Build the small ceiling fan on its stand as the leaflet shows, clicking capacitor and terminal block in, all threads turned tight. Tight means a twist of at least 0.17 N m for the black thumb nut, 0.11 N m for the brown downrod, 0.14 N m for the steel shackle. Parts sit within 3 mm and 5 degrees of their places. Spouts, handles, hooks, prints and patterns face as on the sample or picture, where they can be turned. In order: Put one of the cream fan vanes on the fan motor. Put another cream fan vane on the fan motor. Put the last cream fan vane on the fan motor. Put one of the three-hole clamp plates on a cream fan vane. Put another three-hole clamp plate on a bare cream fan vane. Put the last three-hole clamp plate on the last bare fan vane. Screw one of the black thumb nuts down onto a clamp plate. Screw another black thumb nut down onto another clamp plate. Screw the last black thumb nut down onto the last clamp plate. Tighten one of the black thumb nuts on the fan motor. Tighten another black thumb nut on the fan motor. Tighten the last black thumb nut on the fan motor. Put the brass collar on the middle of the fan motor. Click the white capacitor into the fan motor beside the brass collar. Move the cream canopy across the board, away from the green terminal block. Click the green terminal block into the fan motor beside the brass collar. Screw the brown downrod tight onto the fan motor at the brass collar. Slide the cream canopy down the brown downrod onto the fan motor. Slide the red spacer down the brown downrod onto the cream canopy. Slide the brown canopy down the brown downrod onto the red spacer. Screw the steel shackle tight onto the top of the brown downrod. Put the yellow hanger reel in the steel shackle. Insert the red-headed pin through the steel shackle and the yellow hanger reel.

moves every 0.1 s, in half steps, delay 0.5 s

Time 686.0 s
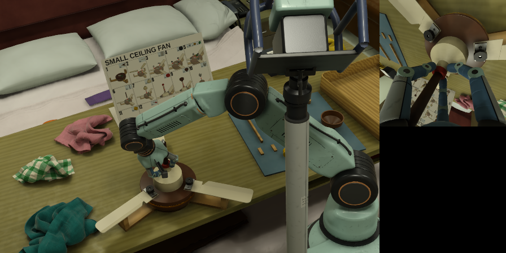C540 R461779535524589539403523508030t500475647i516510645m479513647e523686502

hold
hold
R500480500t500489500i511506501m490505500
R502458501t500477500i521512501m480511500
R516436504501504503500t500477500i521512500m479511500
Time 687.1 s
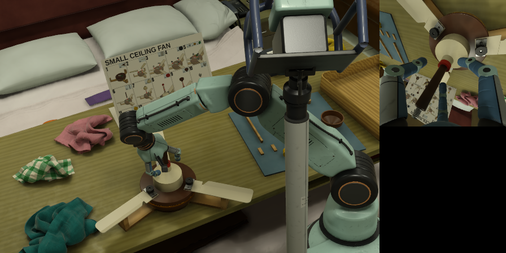C540 R463769535523589539403521510083t500450647i543525647m457525647e530679502

R620522533501544518500
R620522533501544518500
R620522535500544517500
R618522539500542515500
R617522543500542515500
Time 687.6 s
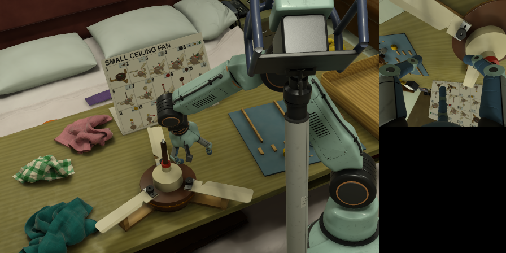C540 R492770544519592533410503544092t500446647i547527647m453527646e552665506

R615522546500544515500
R612522549498544514500
R610524553499542513500
R610524559499544513500
R608522565499544513500
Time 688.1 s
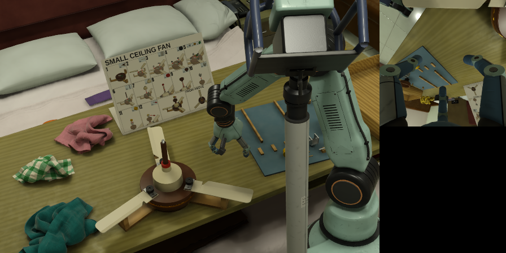C540 R524777554516595526435490576092t500446647i547527647m453527646e571658507

R604522568498544510500
R601524571498544510500
R601526575498546510500
R600524577498544510500
R596524577499544508500
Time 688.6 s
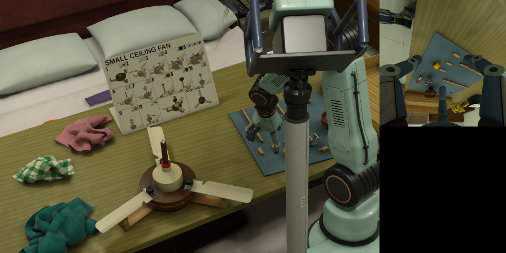C540 R554783568511598519474484595092t500446647i547527647m453527646e579657510

R598524578497544507500
R597524580494544509500
R590524575495546507500
R581522567495546507500
R568518556495544507500
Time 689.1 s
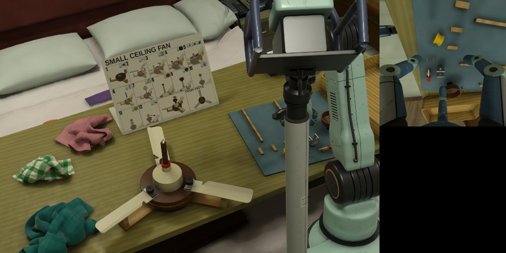C540 R581789588507599513516486598092t500446647i547527647m453527646e584663526

R557514545496544505500
R539510531497542503500
R526506521497538503500
R514504512497526503500
R504502506499512502500
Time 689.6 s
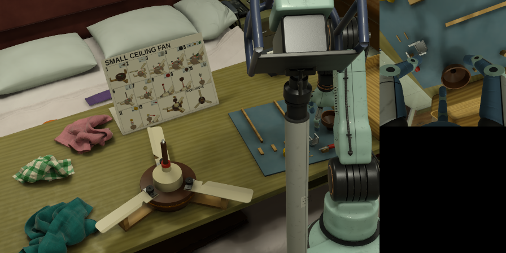C540 R605795607503600505557494582092t500446647i547527647m453527646e594675544

R501500503500504500500
hold
hold
hold
hold
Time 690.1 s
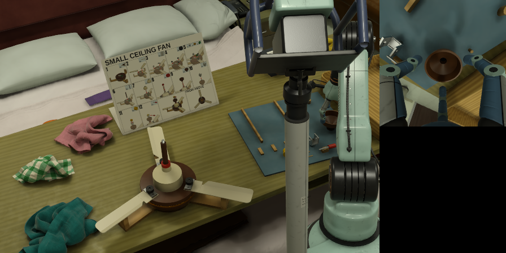C540 R613797614500600500580500560092t500446647i547527647m453527646e599680549

R500508500
R500516500
R500520500
R498518499
R498514499
R500510500
R500506500
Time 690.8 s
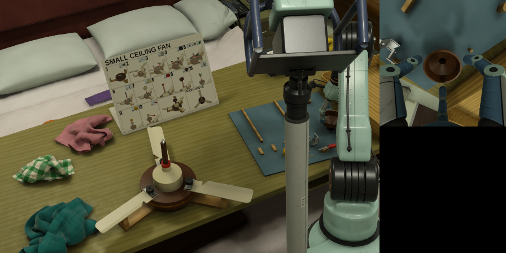C540 R613799614500600500580500559092t500446647i547527647m453527646e599681550

hold
hold
hold
Rt500505500i496498500m505497500
hold
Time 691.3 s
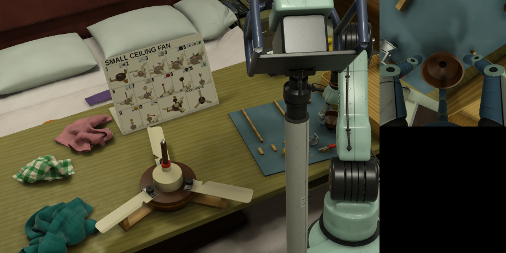C540 R613802614500600500580500559092t500446647i547527647m453527646e599682552

Ri496498500
Rt500505500i496497500m504497500
Rt500505500i496497500m504498500
Rt500501500i496497500m504498500
Rt500502500i497498500
Rt500506499i492496499m507495499
Rt500510498i488494498m511493498
Rm512493498
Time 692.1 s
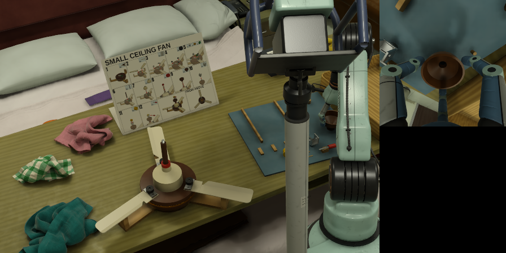C540 R613802614500600500580500559081t500452647i542524647m458524647e599682552

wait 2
R500480500
R493460495500496500500
R466450482500486500500
R435454468500478500500
R413454459500474500500
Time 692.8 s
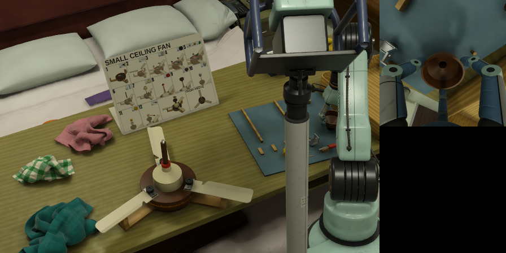C540 R613802614500600500580500559078t500454646i541524646m459524646e599682552

R400456453500472500500
R395458449500472500500
R396458447497472501500
R395458449497472501500
R394458448499472502500
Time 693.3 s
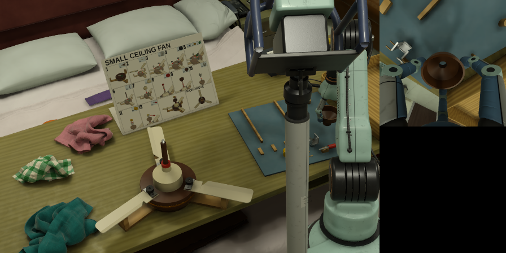C540 R603792609500600501573499569078t500454646i541524646m459524646e592673542

R392458448499472502500
R392458448497472501500
R394458448497472501500
R394458448499472502500
R394458448499472502500
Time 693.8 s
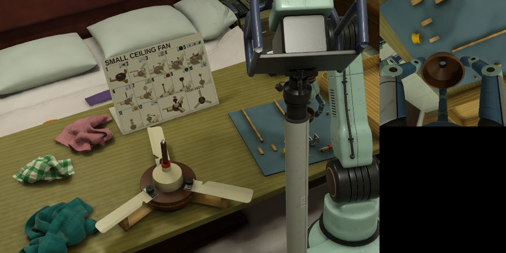C540 R575781595500600501552499585078t500454646i541523646m460524646e582663526

R394458448499472502500
R395458449499472502500
R392458448497472501500i488495498m511492498
R392458448497472501500
R391458450499472502500
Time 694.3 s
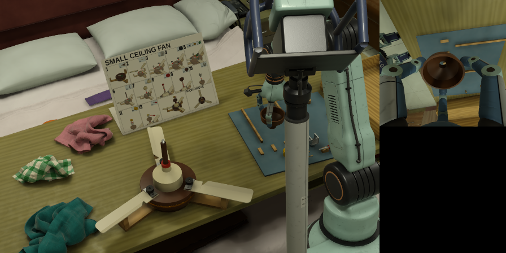C540 R547769580500600501528499596077t500454646i541523646m460524646e577659514

R392458448499472502500
R392458448499472502500
R394460448498472499500
R395460449498472499500
R392460448499472502500
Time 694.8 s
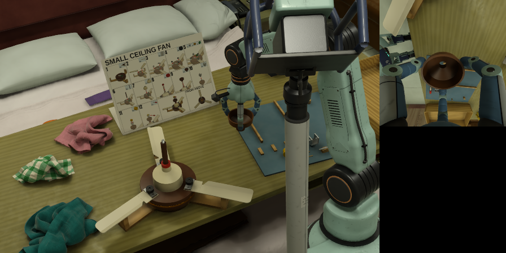C540 R519758566500600501502499600077t500454646i540523646m459523646e572658510

R395460449499472502500
R402462450499472502500
R410466455499472502500
R424474463499472502500
R440482472499474502500
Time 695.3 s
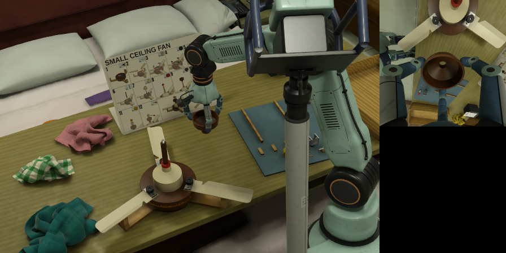C540 R490746551501600501475500597077t500454646i540523646m459523646e560662510

R463498481499480502500
R484514491500490500500
R496514499500496500500
R498508499
R500504500
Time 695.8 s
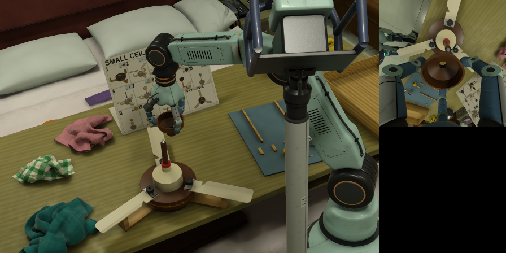C540 R466737539500600500451499587077t500454646i540523646m459523646e546669509

hold
hold
hold
hold
R500506500
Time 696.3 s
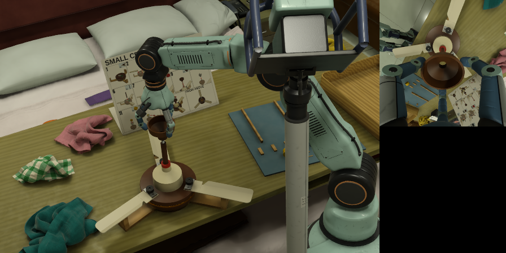C540 R463739537500600500445499583077t500454646i540523646m459523646e544670509

R500512500
R498516499501500498500
R498516499
R500514500
R502510501
R500508500
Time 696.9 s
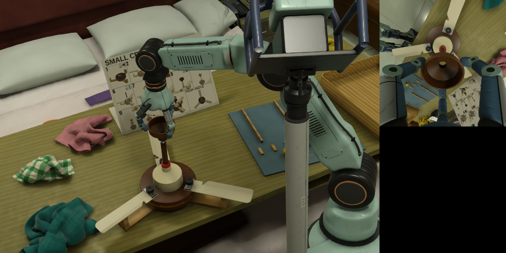C540 R463741537500600500445500583077t500454646i540523646m459523646e544670509

R500508500
R500510500
R500510500
R500518500
R500528500
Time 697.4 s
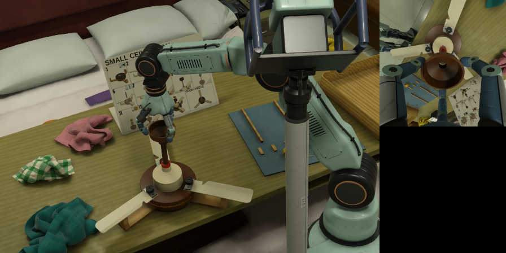C540 R463744537500600501445500583077t500454646i540523646m459523646e543671509

R500538500
R500544500
R500546500
R500546500
R500542500
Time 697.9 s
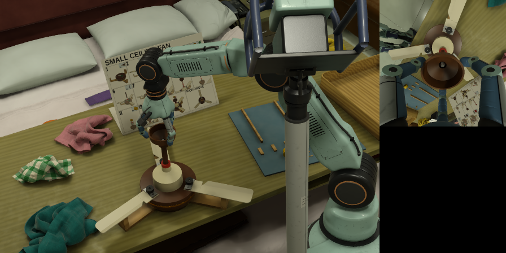C540 R463749537500600501445500583077t500454646i540523646m459523646e542671509

R500536500
R500528500
R502520501i490495499
R500514500
R500508500
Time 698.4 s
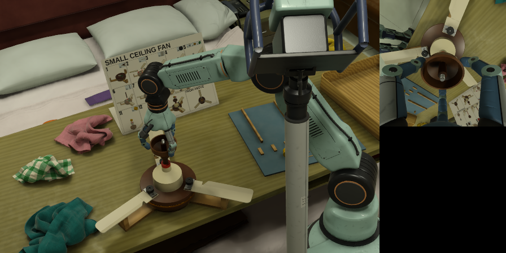C540 R462761537501600501445500583077t500454646i540523646m459523646e540673511

hold
hold
R500502500t500504500i495498500m506496499
Rt500501500i499500500m500500501
Rt500498500i502501500m498501500
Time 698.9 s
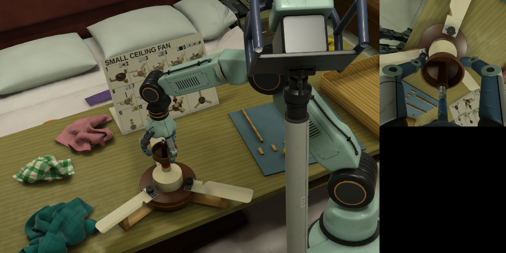C540 R462766537500600501445500583077t500454646i540523646m459523646e539675511

Rt500496500i504502500m497502500
Rt500492500i506504500m494503500
R500500500m496503500
Rt500496500i503502500
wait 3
R500488500
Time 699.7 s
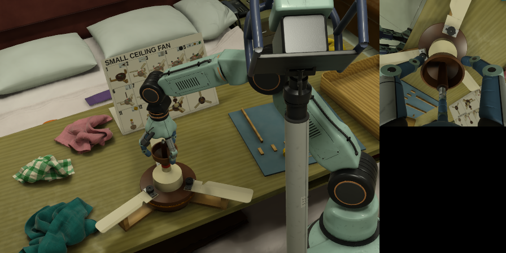C540 R463766537500600501445500583089t500448647i545526646m454526647e539675511

R500476500
R500470500
R500474500
R500484500
hold
hold
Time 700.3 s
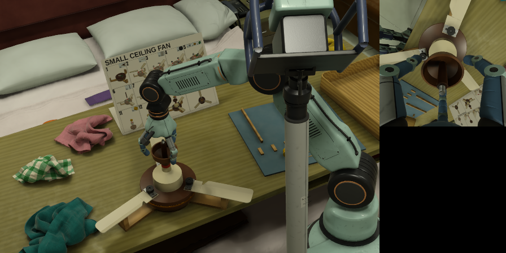C540 R463764537500600501445500583093t500445646i546527646m453527647e540674511

hold
R500480500t500512500i490494500m510494500
R505462504500502500500t500513500
R529462520500508500500t500512500i490494500m510494500
R553476541500518500500t500512500i490494500m510494500
R576504558500524500500t500512500i490494500m510494500
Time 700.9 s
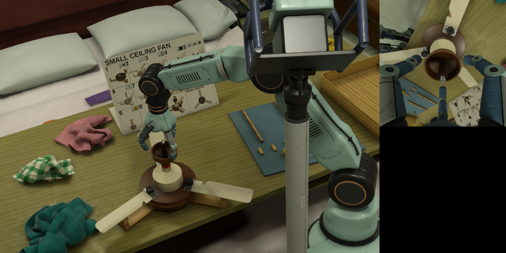C540 R463760537500600501445500583093t500445646i546527646m453527647e540673510

R587530567500524500500t500510500i491494500m510494500
R595540570500526500500t500508498i490494497m511494497
R595540570500526500500t500502500i497498500m504498500
R593540570500526500500t500509498i490495497m510494497
R595542569501526498500t500516494i482490492m518489492
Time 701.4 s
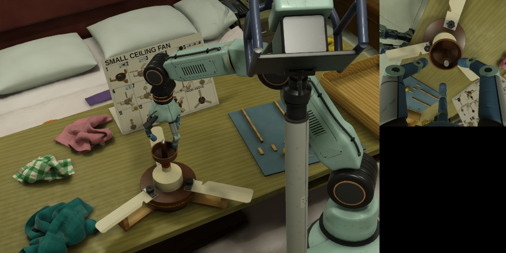C540 R470753543500600501453499588062t500462647i534520646m466520647e549668512

R595540564501526498500t500498501i502501501m498501501
R599540559501526498500
R601542554502526501500
R605542551502526501500
R609542546501526498500
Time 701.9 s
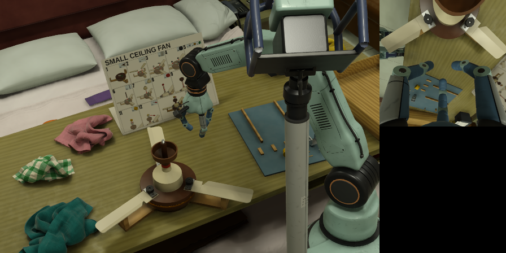C540 R495764563499600500475500597035t500474645i522513645m478513645e559665517

R608542541501524498500
R609540535501526498500
R610540531501526498500
R612542526501526498500
R614542522500526500500
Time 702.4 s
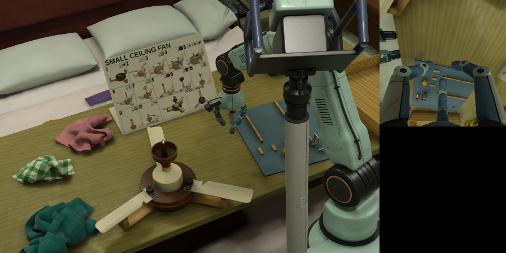C540 R523776578499600500500500600043t500470647i525515646m475515647e568665523

R613540520500524500500
R614540518501526498500
R605538517501526498500
R595534515501526498500
R581528513501526498500
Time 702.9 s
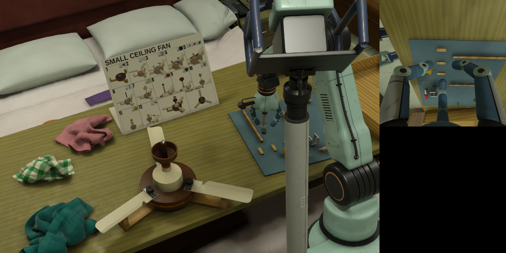C540 R553787587500600500524500597044t500470647i526515646m474515647e576666529

R567524510501526498500
R545516507501524498500
R528510505501520498500
R516504504500514500500
R506502500
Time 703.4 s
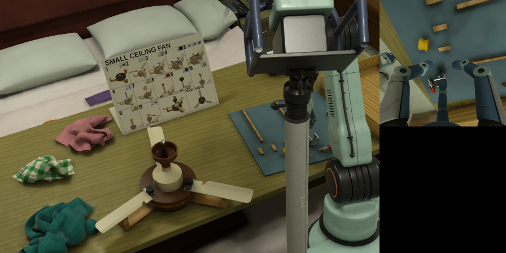C540 R581797592499600500547500588044t500470647i526515646m474515647e585670537

R503502499
hold
R500500500501502498500
hold
R500500500500500500500
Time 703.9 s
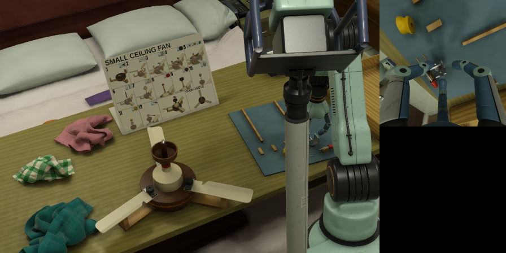C540 R591800594499600500562500578044t500470647i526515646m474515647e588671540

hold
hold
hold
R500508500500498500500
R500514500
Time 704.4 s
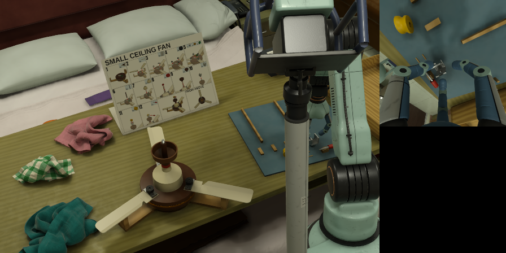C540 R591801594500600500563500578044t500470647i526515646m474515647e588671540

R500518500500498500500
R500518500
R500516500
R500512500
hold
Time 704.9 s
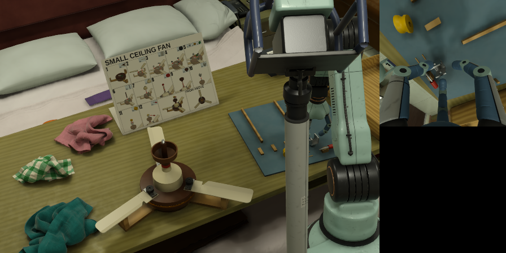C540 R591802594500600500562500578044t500470647i526515646m474515647e588672541

hold
hold
Rt500512500i490495500m510494500
hold
Rt500509500i490494500m510494500
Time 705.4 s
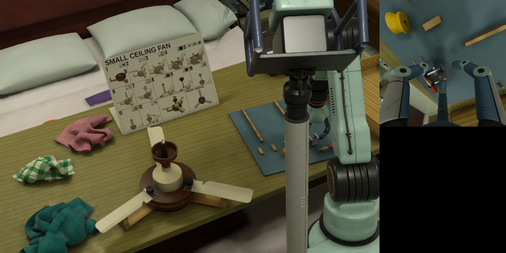C540 R591806594500600500562500579044t500470647i526515646m474515647e588674543

Rt500502498i500499499m503498498
Rt500505496i497498497m507494495
Rt500510494i493496494m512490492
Rt500505497i498499498m505494496
Rt500504498i501501500m502494497
Ri504502502m501493498
Rt500506498i501501501m503492498
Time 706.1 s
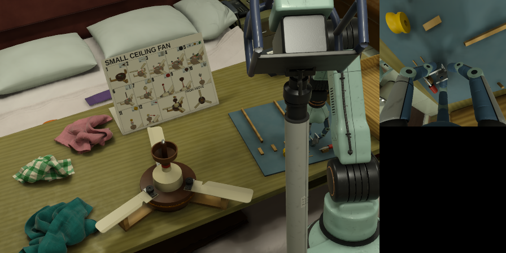C540 R591805594500600500562500579029t500477647i517510646m480513648e588674543

hold
R498488499
R498470499
R488452493500486500500
R467436485500464500500
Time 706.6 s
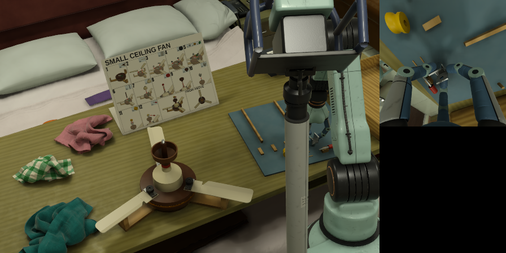C540 R591806594500600500562500579027t500477646i515509644m480513646e588674543

R438434473500446500500
R412446462500436500500
R399454455499432502500
R394456453497430501500
R394456453498432499500
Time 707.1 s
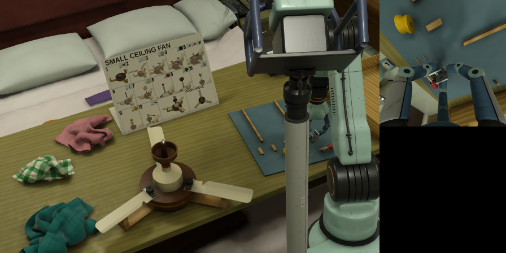C540 R589798593500600500555500583027t500477646i515509644m480513646e587668536

R394458453500432500500
R394458453499430502500
R394456453497430501500
R394456453497432501500
R394458453497432501500
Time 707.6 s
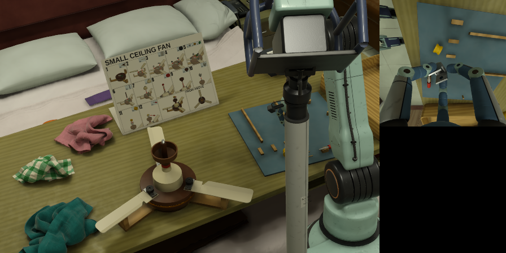C540 R564784581500600500497500600027t500477646i515509644m480513646e579661520

R391456454499430502500
R391456454499430502500
R394458453499430502500
R394458453497430501500
R394458453497432501500
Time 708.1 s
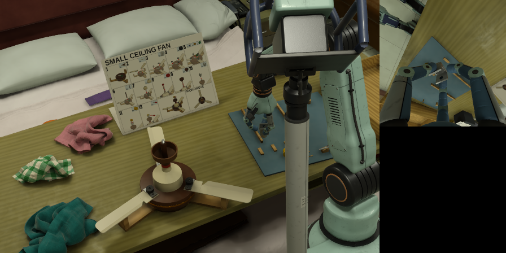C540 R536772568500600500437500578027t500477646i515509644m480513646e575658511

R392458452499432502500
R395458451499430502500
R396458452499430502500
R399460455499432502500
R407462458499432502500
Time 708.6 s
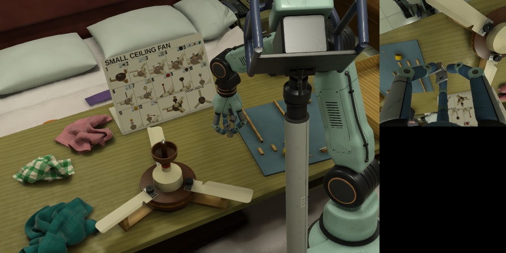C540 R508760555500600500403500523027t500477646i515509644m480513646e568659509

R418468463499432502500
R432474470500432500500
R451480478500434500500
R465486484499438502500
R480490492499450502500
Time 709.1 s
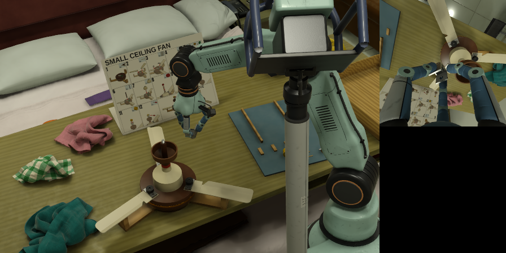C540 R480749542500600500409500459027t500477646i515509644m480513646e555664509

R491496496499472502500
R496500499500488500500
hold
hold
hold
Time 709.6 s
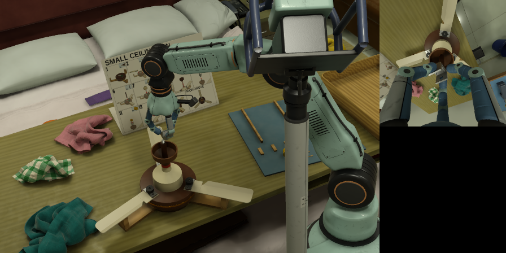C540 R465743535499600500449500414027t500478646i515509644m480513646e546669508

hold
hold
R501502503499500502500
R501504503499500504500
R501506503
R500506500
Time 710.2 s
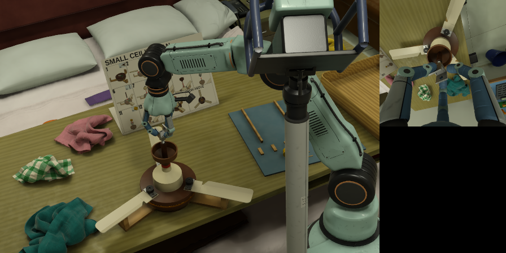C540 R464743535499600500457500410027t500478646i515509644m480513646e546669508

R500506500
R500506500
R500506500
R500508500
R500508500
R500506500
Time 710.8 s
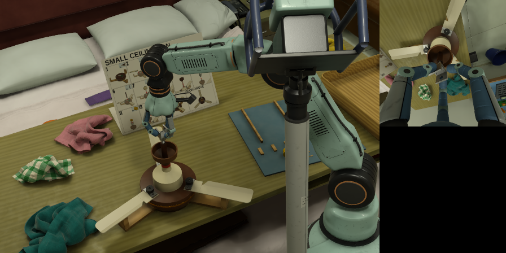C540 R464744535498600499457498410027t500478646i515509644m480513646e546668508

R500504500t500505499m506492497
R500504500t500505499i498499500m507490496
hold
hold
hold
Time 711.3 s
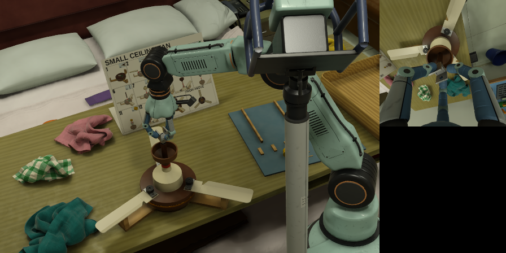C540 R464746535498600499457498410027t500478646i515509644m480513646e546669508

R496504499500548500500
R493504497500598500500
R490504498500616500500t500506498
R489504500500618500500
R490504503500620500500t500505499i501500500
R490504504500620500500m505492497
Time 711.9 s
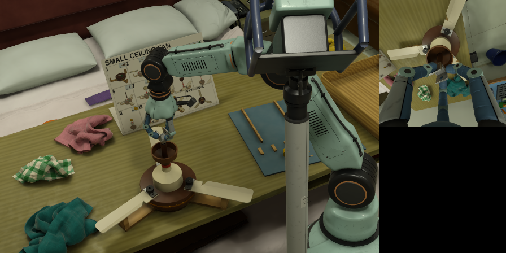C540 R464746535498600500453499412025t500478646i513508644m480513646e546669508

R491504505500618500500
R493504508500620500500
R494504509500618500500
R496504509502620501500
R500504511502618501500
